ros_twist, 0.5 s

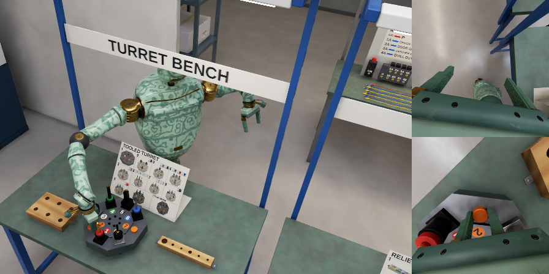R 420 -602 105, 1 -1 -100, -98 -19 0, 31. L 338 368 330, 31 11 -94, 30 -95 -1, 110. Base. Camera 1534 -744 1511, -65 43 -63, 51 86 7

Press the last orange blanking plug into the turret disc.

right_twist: {linear: {x: 0.000, y: 0.001, z: -0.001}, angular: {x: 0.00, y: 0.00, z: 0.00}}
right_gripper: {position: 0.021}
left_twist: {linear: {x: 0.000, y: 0.000, z: 0.000}, angular: {x: 0.00, y: 0.00, z: 0.00}}
left_gripper: {position: 0.110}
cmd_vel: {linear: {x: 0.000, y: 0.000}, angular: {z: 0.000}}
